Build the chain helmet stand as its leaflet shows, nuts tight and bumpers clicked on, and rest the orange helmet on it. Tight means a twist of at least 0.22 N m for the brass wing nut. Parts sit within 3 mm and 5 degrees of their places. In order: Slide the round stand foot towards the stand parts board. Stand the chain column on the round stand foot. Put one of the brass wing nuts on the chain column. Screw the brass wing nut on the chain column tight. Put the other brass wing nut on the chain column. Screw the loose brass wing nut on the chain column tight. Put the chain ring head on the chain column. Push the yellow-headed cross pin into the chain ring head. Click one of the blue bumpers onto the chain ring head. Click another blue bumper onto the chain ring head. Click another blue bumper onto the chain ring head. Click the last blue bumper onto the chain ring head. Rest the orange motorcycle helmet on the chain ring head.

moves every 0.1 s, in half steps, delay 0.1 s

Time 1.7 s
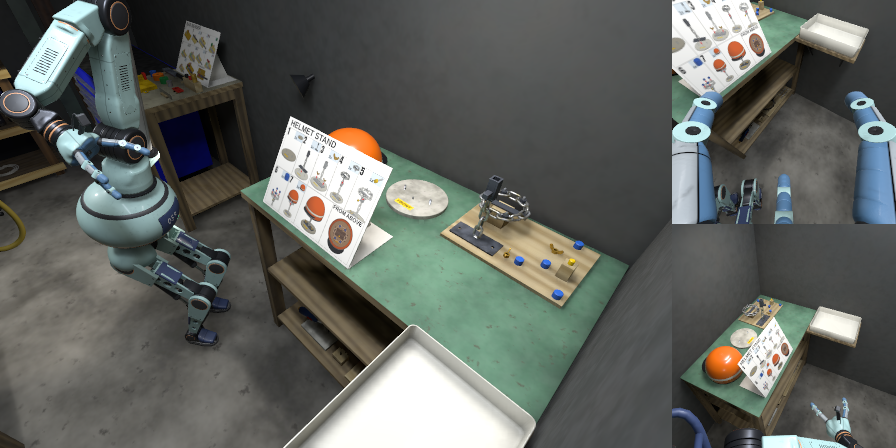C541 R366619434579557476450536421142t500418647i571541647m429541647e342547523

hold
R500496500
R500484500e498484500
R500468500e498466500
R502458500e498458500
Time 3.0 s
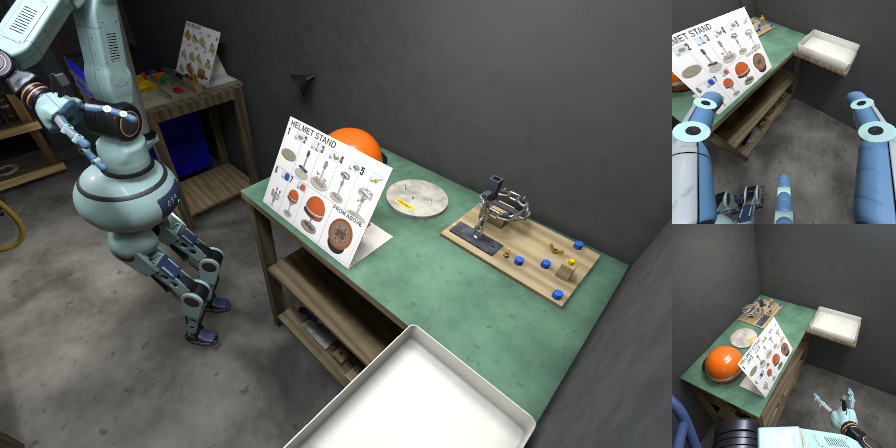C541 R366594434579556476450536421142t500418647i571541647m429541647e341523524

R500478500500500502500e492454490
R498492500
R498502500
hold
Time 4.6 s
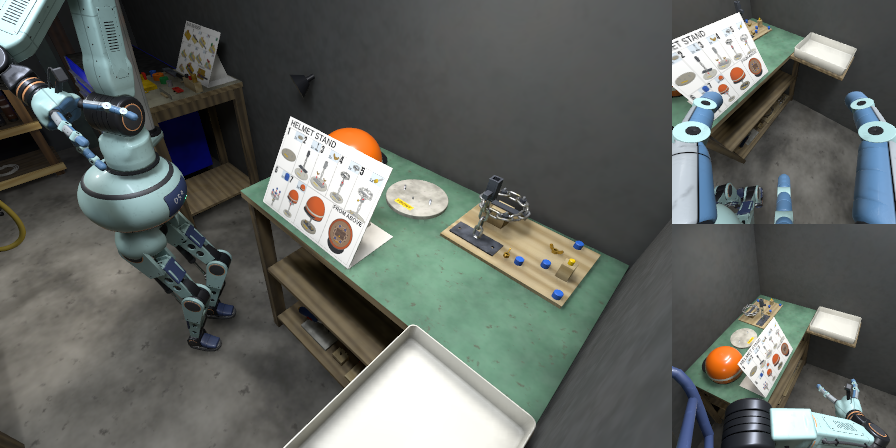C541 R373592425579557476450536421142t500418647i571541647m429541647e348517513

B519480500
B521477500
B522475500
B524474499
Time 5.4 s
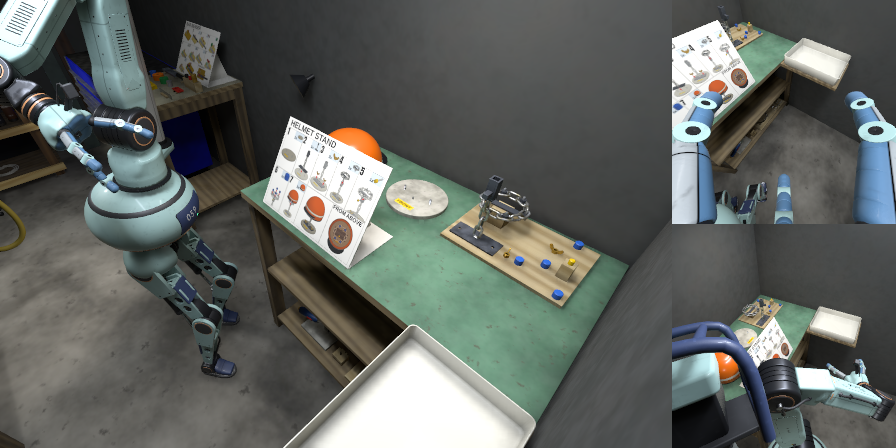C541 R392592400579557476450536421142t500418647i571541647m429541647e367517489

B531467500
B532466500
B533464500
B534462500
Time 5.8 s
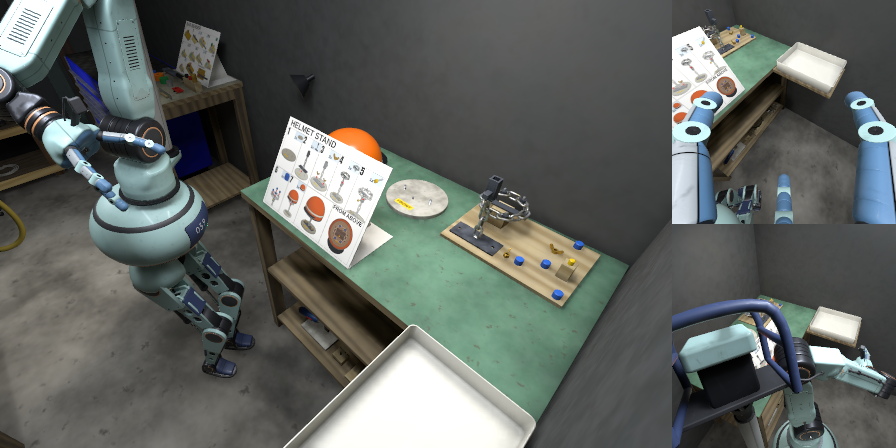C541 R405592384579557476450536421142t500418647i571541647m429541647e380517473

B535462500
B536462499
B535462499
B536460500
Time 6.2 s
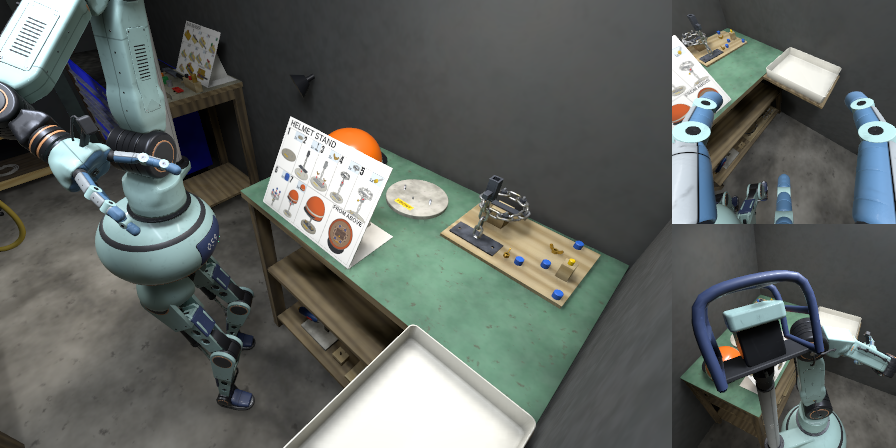C541 R419592366579557476450536421142t500418647i571541647m429541647e394517455

B537460500
B537460500
B536461500
B536461500
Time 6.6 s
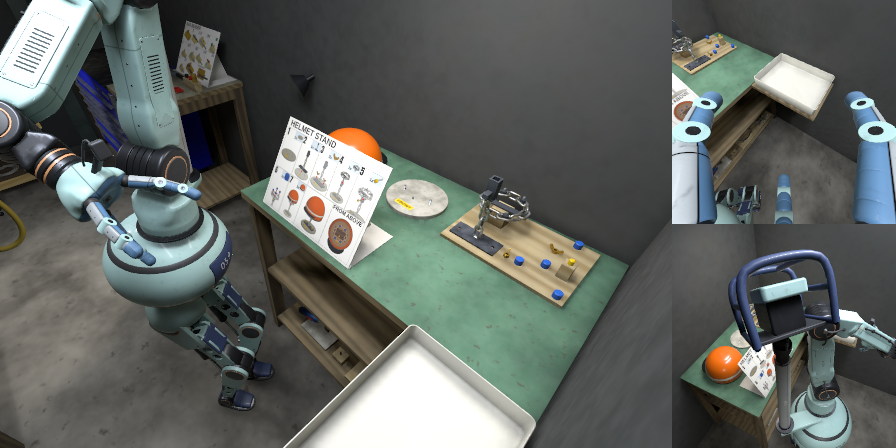C541 R434592347579557476450536421142t500418647i571541647m429541647e408517436

B537461500
B536461500
B536461499
B535462499
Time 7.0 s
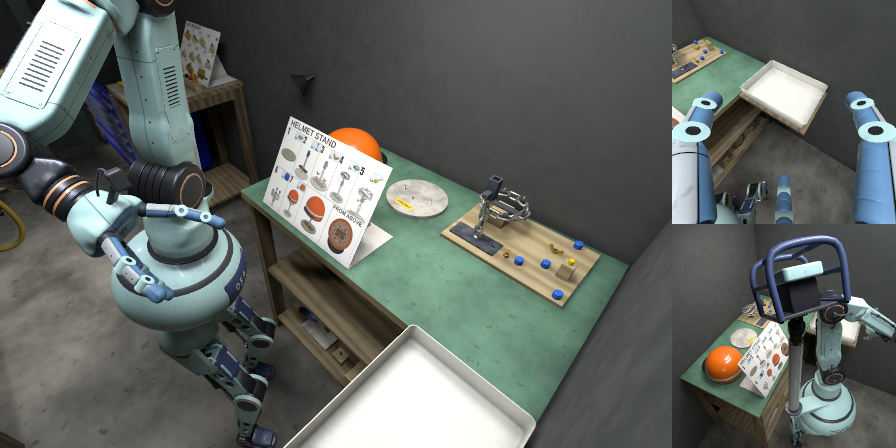C541 R448592328579557476450536421142t500418647i571541647m429541647e423517417

B534463500
B534463500
B533465500
B532465500
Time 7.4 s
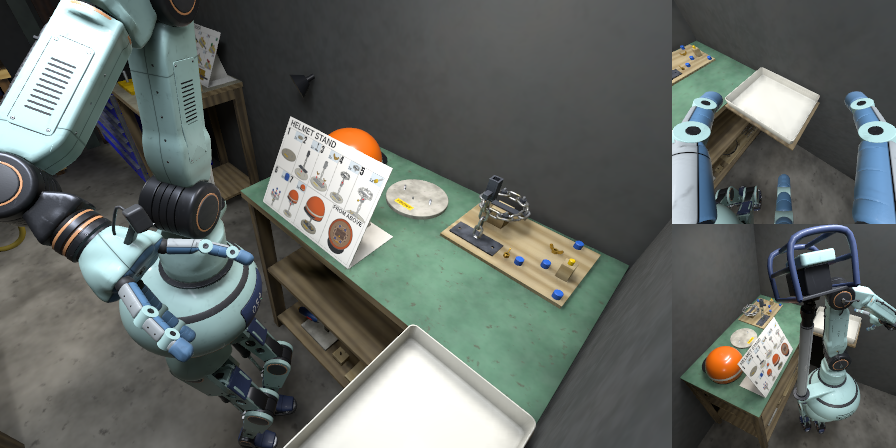C541 R462592311579557476450536421142t500418647i571541647m429541647e436517400

B531466500
B529468500
B528470500
B527471500
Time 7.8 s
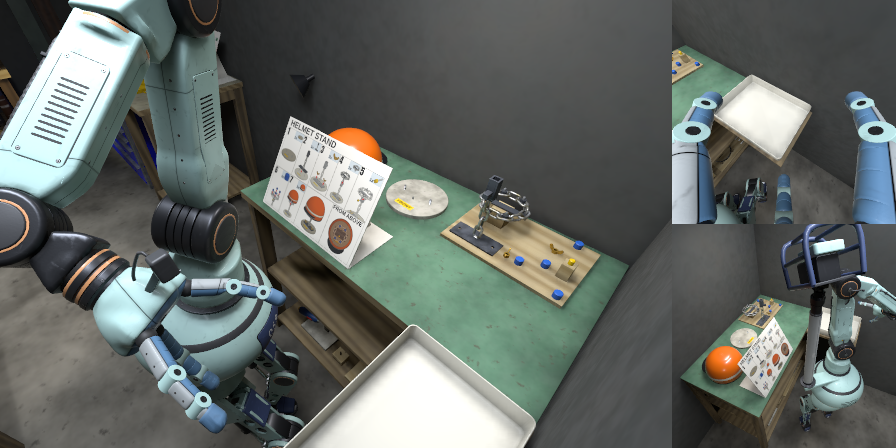C541 R474592295579557476450536421142t500418647i571541647m429541647e448517384

B525473499
B524474499
B522476500
B520478500
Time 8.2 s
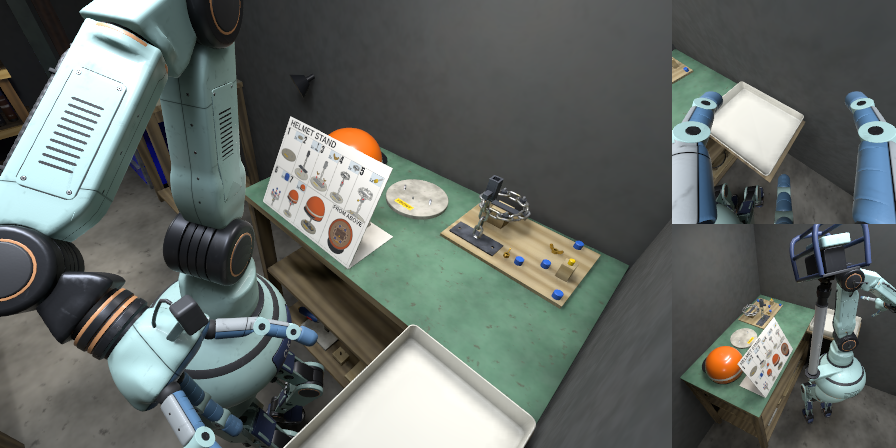C541 R483592283579557476450536421142t500418647i571541647m429541647e458517372

B518480500
B517482500
B515484500
B513486500
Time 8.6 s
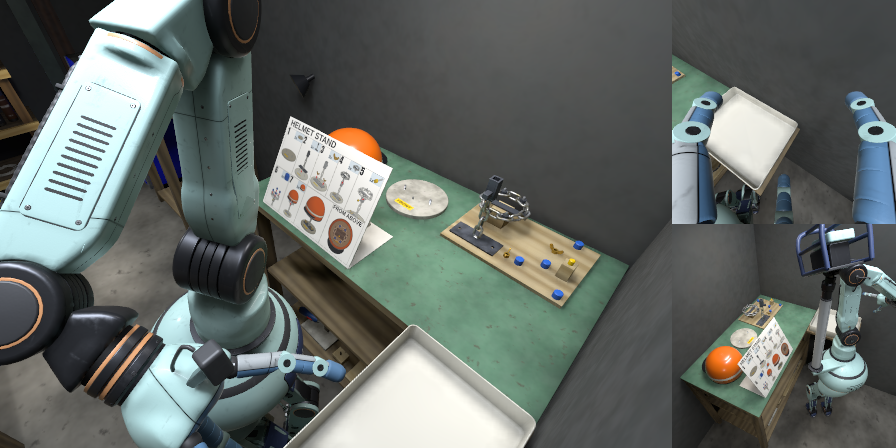C541 R490592274579557476450536421142t500418647i571541647m429541647e465517363

B511488500
B508491500
B506493500
B505495500
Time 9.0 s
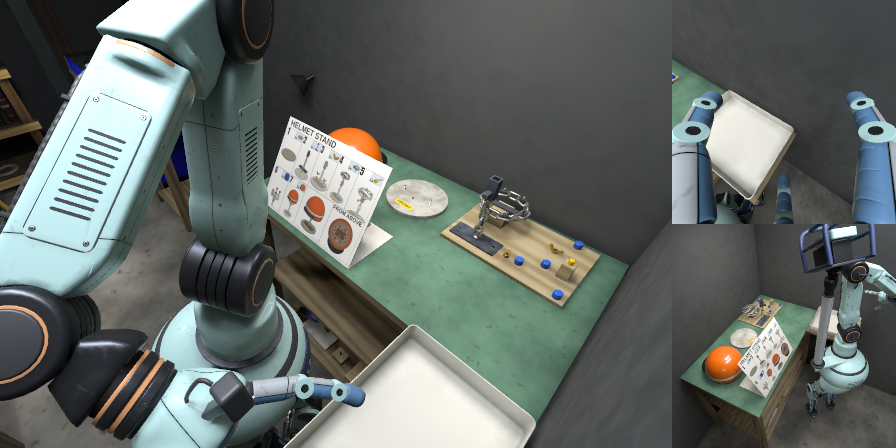C541 R494592269579557476450536421142t500418647i571541647m429541647e468517358

hold
hold
hold
hold
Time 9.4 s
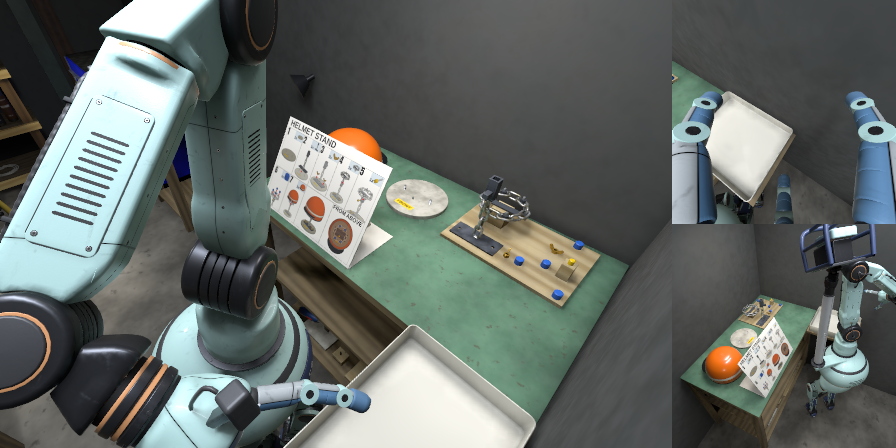C541 R494592269579557476450536421142t500418647i571541647m429541647e469517358

hold
hold
E506507
E525529
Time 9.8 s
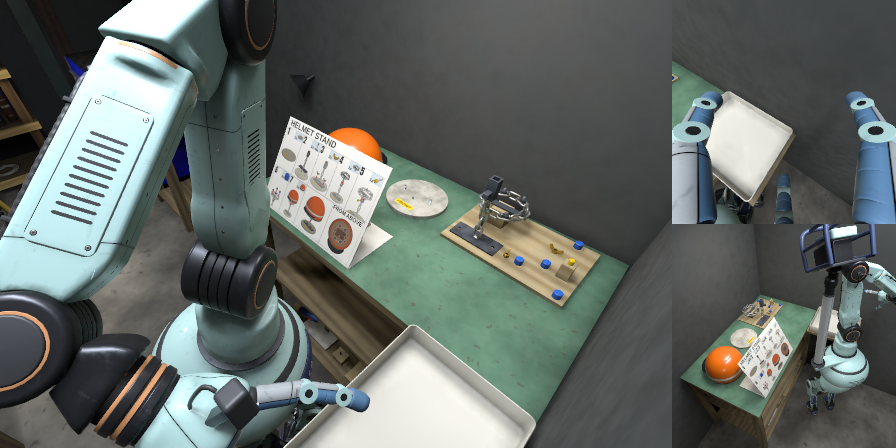C541 R494592269579557476450536421142t500418647i571541647m429541647e469517358

E551558
E570581
E572583
E555563
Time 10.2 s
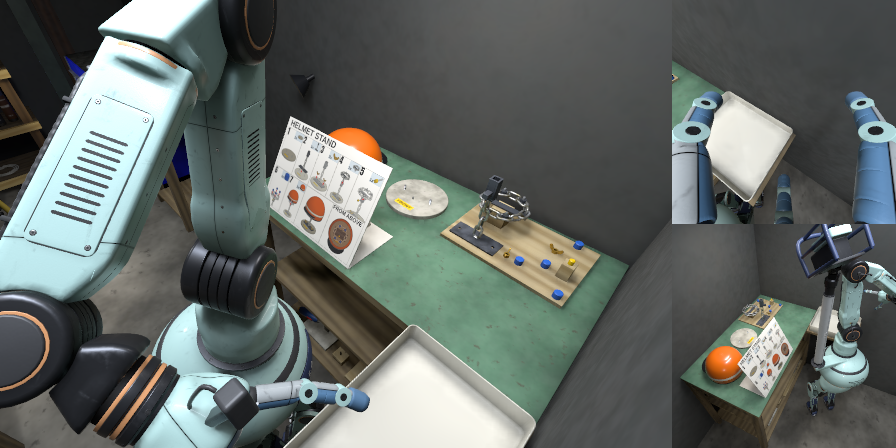C541 R494592269579557476450536421142t500418647i571541647m429541647e469517358

hold
hold
hold
hold
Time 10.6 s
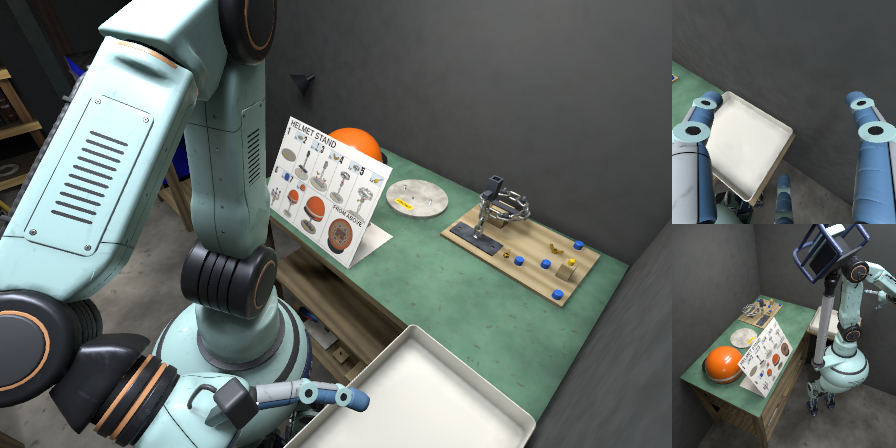C541 R494592269579557476450536421142t500418647i571541647m429541647e469517358

hold
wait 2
B504503500
B515509499
B527515498
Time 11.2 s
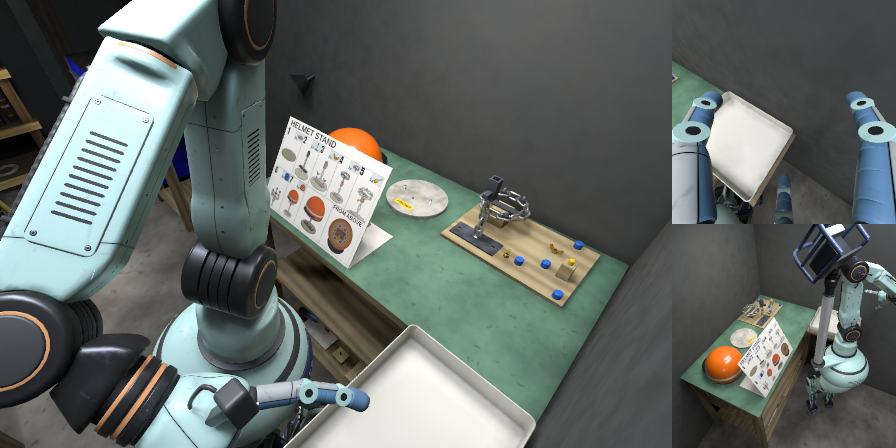C541 R495592269579557476450536422142t500418647i571541647m429541647e472517359

B532518498
B526515499
B513508500
hold
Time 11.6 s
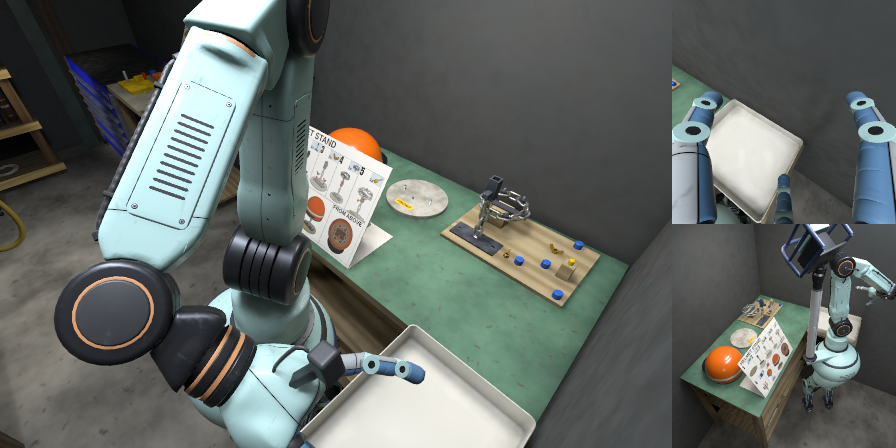C541 R509592276578557475449535422142t500418647i571541647m429541647e483517364

hold
hold
hold
hold
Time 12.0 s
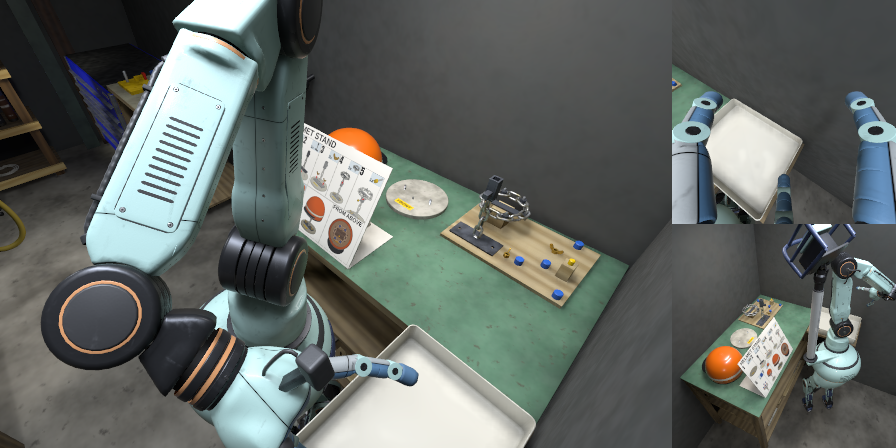C541 R507592275578557475449536422142t500418647i571541647m429541647e482517364

hold
hold
R506502502504498502500t500511500i491495500m509495500
R517504505509494504500t500512500i490494500m510494500
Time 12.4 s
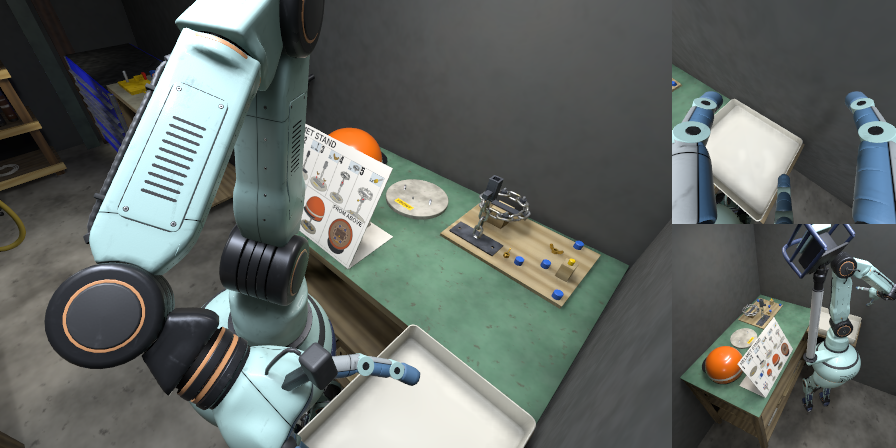C541 R508592275578557476450537422142t500421647i569540647m431540647e482517364

R531508509516490509500t500511500i491495500m509495500
R542512513523486512500t500507499i491495499m509495499
R555514523530482517500t500506500i491495500m509495500
R568518530533478520500t500505500i491495500m509495500
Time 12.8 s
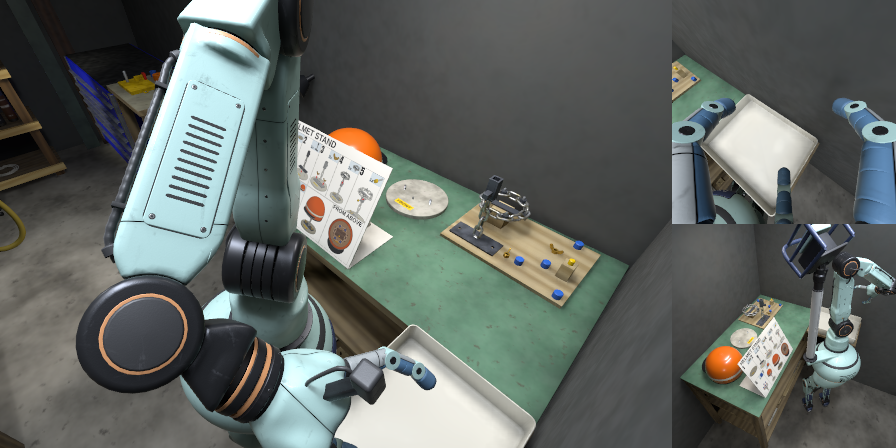C541 R517595279574567495454545424113t500434647i555532647m445532647e479516361

R578520541535476525500t500506500i490494500m510494500
R584522554535476530500t500507500i490494500m510494500
R585522567530476532500t500508500i490494500m510494500
R579522576524478531500t500508500i490494500m510494500
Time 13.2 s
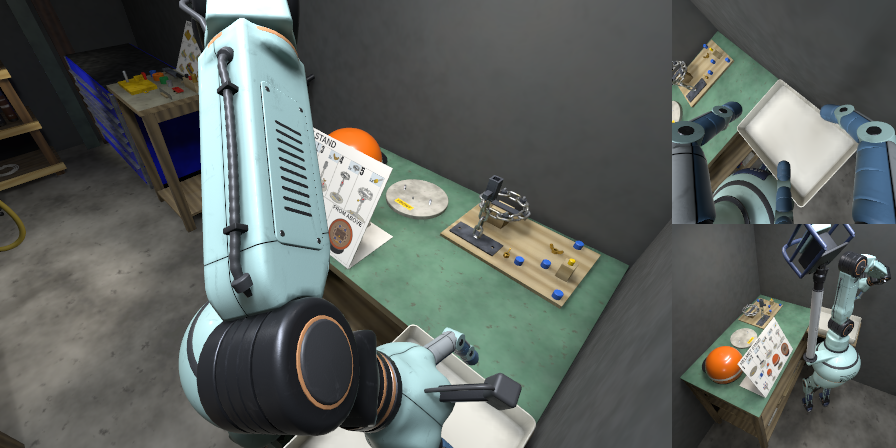C541 R534600292555580525456553428090t500442647i544525647m456525647e477516353

R573522584517480531500t500508500i490494500m510494500
R569522589512482529500t500508500i489494500m510494500
R564522596506486526500t500508500i489494500m511494500
R561522603503486525500t500511500i489494500m511494500
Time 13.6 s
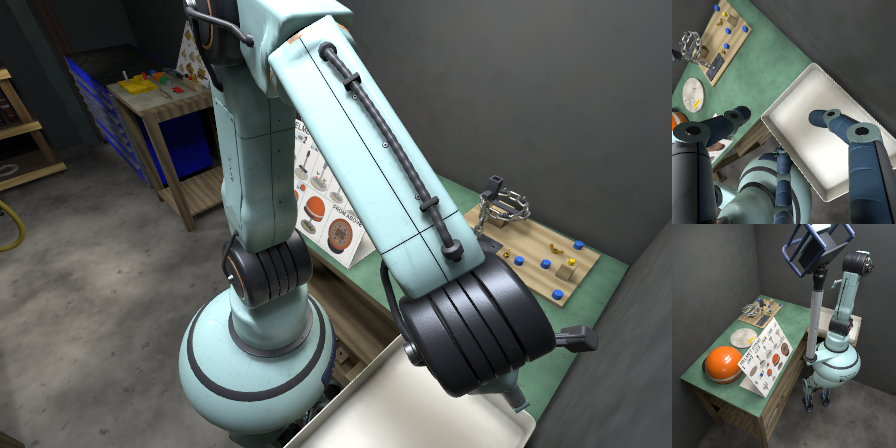C541 R549605312530587538453548426065t500452647i532518647m468518647e478516350

R556520605501488520500t500512500i489494500m511494500
R552522606498488516500t500512500i495497500m505497500
R546522608496488516500t500513500i495497500m505497500
R543524611495490513500t500513500
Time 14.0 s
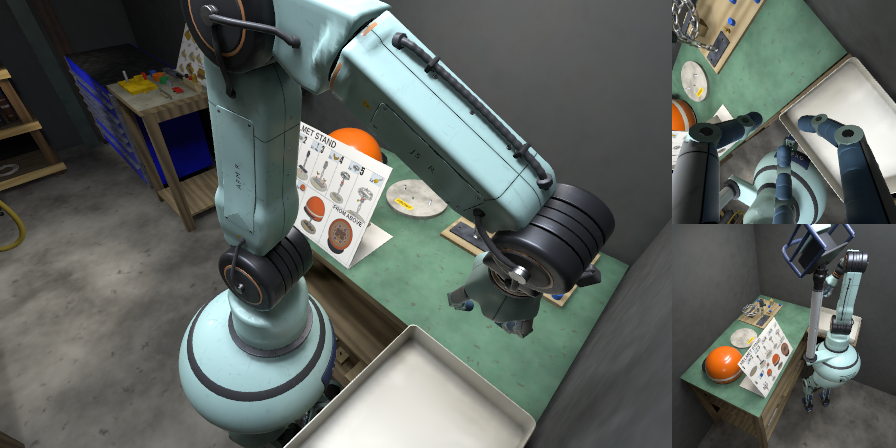C541 R560610336513592537454539420041t500468647i523513647m477513647e481516348

R538524611495492511500t500503499i493496498m507496498
R535524614494492508500t500511495i483490492m517490492
R533524613495492507500t500505499i495497498m505497498
R531524614493492506500t500511497i492495496m508495496
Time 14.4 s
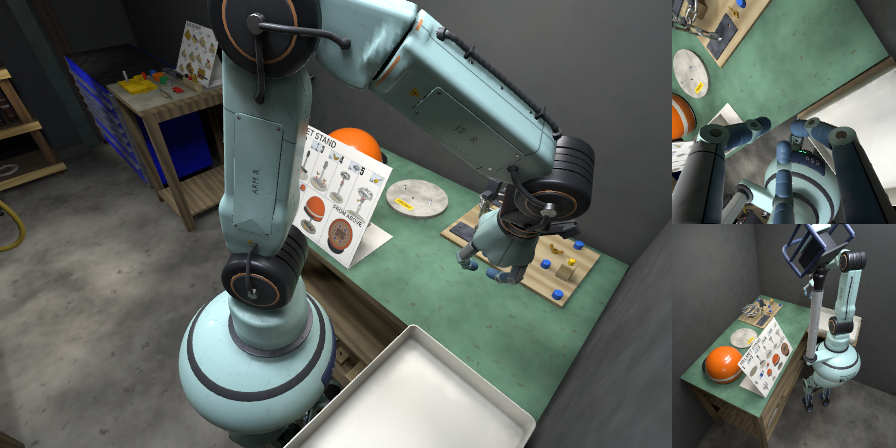C541 R567616361504595532456531415014t500479644i511506643m489506643e488517349

R526526615493494506500t500498503i509505504m491505504
R523528618494494504500
R520528614495494502500
R517530615496494500500
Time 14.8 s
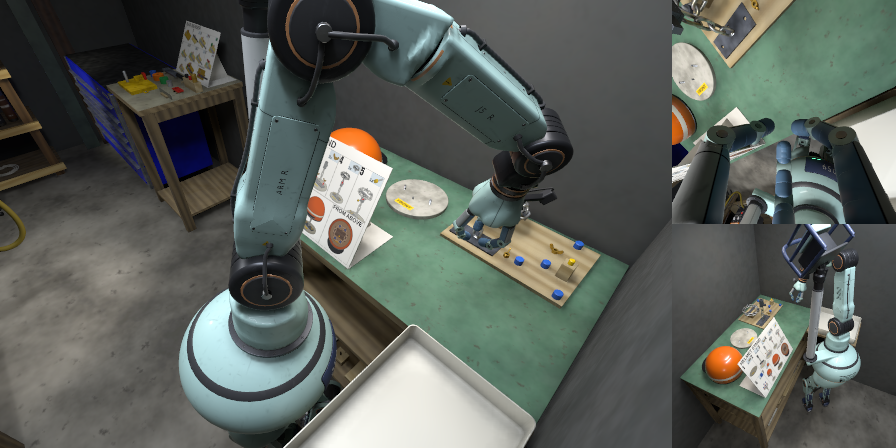C541 R571622387498597526460523411027t500478647i518510646m482510646e498520354

R513530616494494500500t500499500
R510530617494494500500
R508532618496494498500
R505532614497494497500
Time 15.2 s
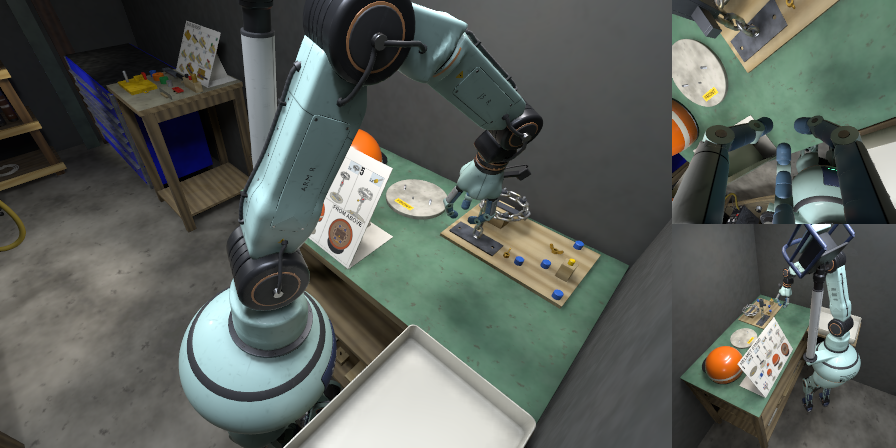C541 R573628413497598521464518408029t500477647i519511646m481511646e508524364

R503532614497494497500
R500534615497494497500
R496538615497494497500
R493538612498494495500
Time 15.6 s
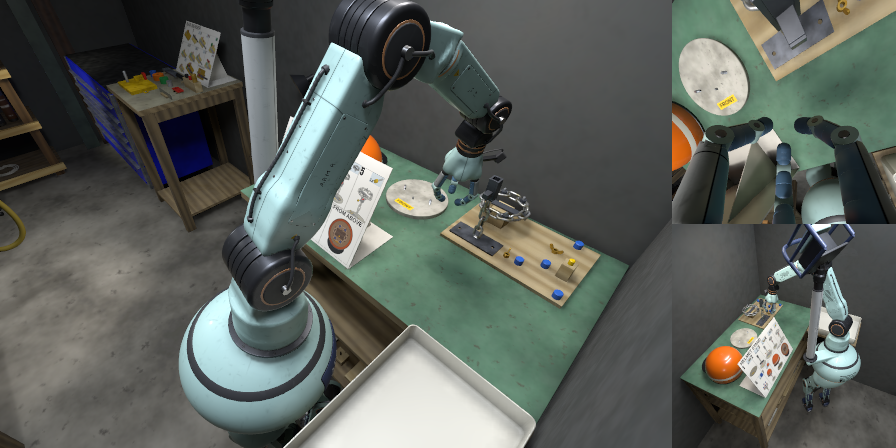C541 R572636438499599517469516406029t500477647i519511646m481511646e515532379

R490540613499494493500
R486542613499496493500
R483544610500496494500
R481546609500494494500
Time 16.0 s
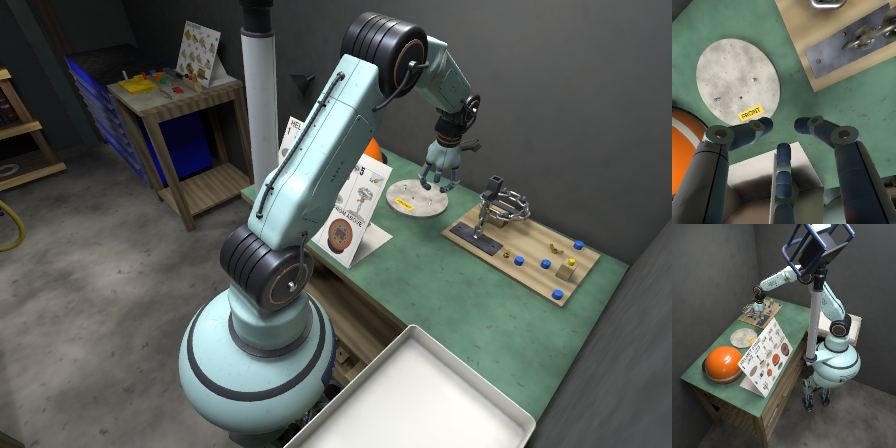C541 R569645463503599515473515405029t500477647i519511646m481511646e518542395

R480546606501494492500
R475548607503494493500
R477548597502494494500
R481548587500496494500
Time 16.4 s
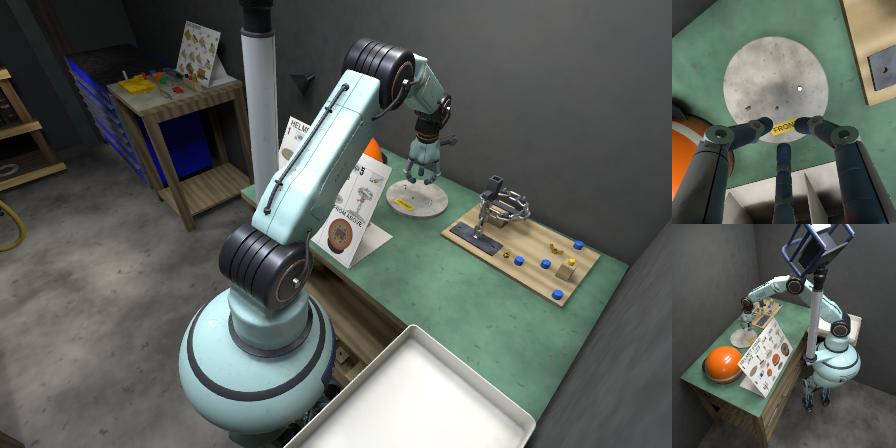C541 R563655486506599515478516404029t500477647i519511646m481511646e518555411

R485546574502496494500
R487542557502496494500
R494536536
R495530522
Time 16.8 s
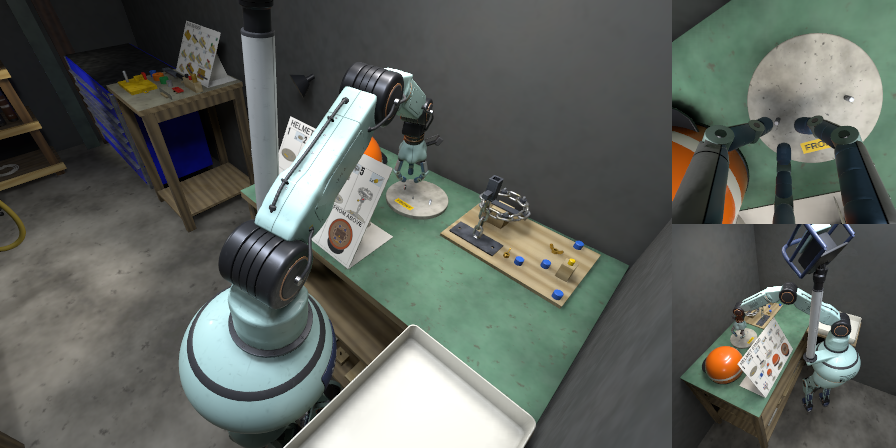C541 R560664499509598516481517403029t500477647i519511646m481511646e517566420

R499520508
R501510503
hold
R500502500
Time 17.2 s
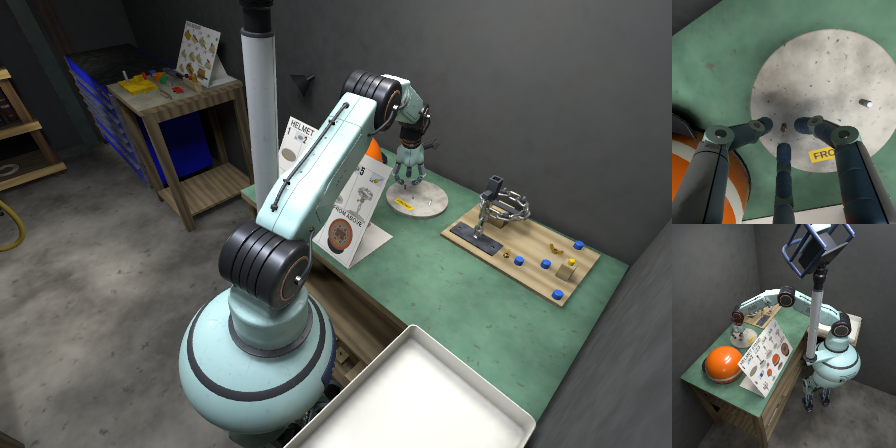C541 R560667500510598516481518403029t500477647i519511646m481511646e517569421

hold
hold
hold
R496508500t500503499i497499499m503499499
R493518501t500508497i491495496m509495496
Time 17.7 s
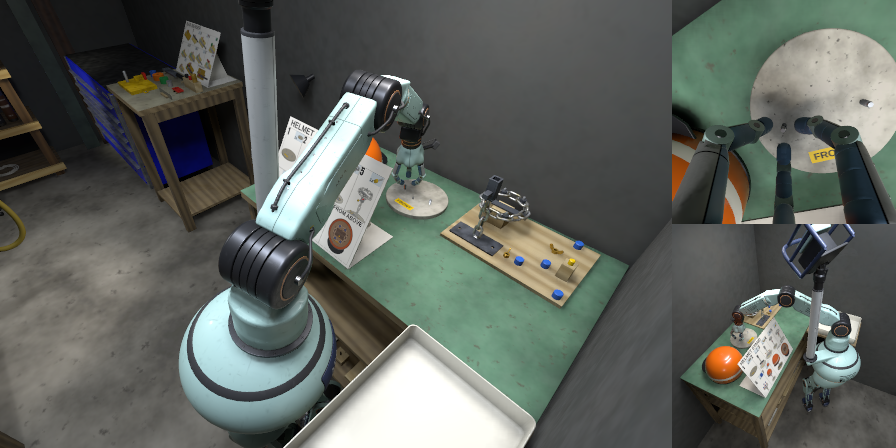C541 R560668500510598516481518403029t500477647i519511646m481511646e517569421

R492522503501500498500t500503499i496498499m504498499
R495520502t500507497i491494496m509494496
R497520501t500500501i500500501m500500501
R498518499t500505499i494497498m506497498
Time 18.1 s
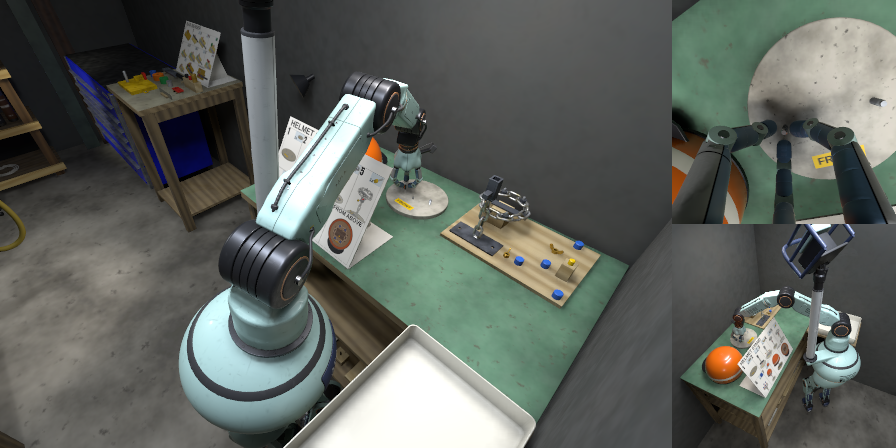C541 R558672501510598516481518403012t500484644i511507643m488507643e517571422

R500510500t500496502i506504503m494504503
R500504500t500496502
hold
hold
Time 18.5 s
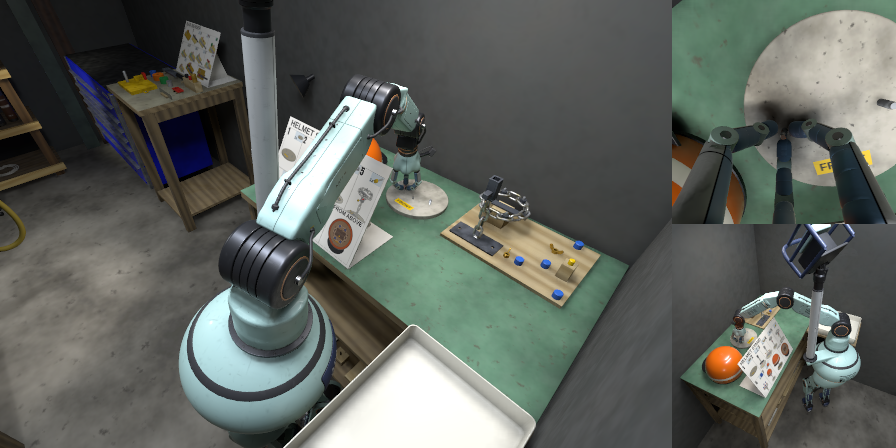C541 R558674501510598516481518403020t500481646i515509646m485509646e517571423

Rt500505500i497498501m503498501
hold
Rt500505500i496497500
Rt500505500i495497500m505497500
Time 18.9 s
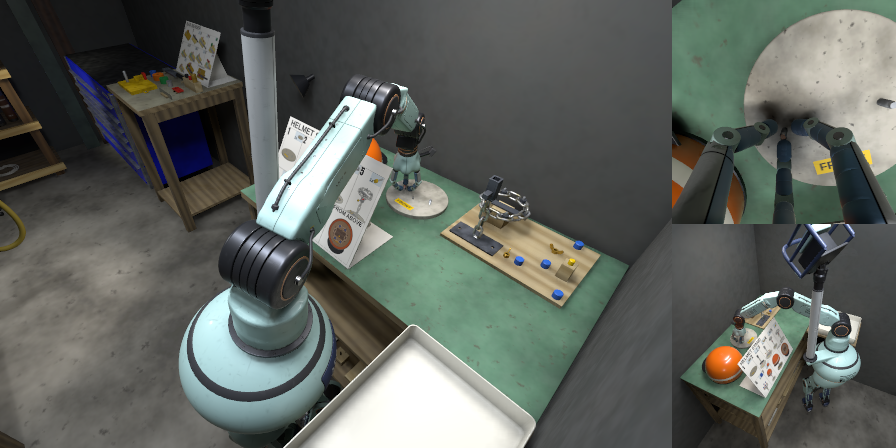C541 R558674501510598516481518403016t500485647i514508647m486508647e517571423

Rt500505500i495497500m505497500
Rt500505500i495497500m505497500
Ri495497500m505497500
Rt500500499i495497499m501499499
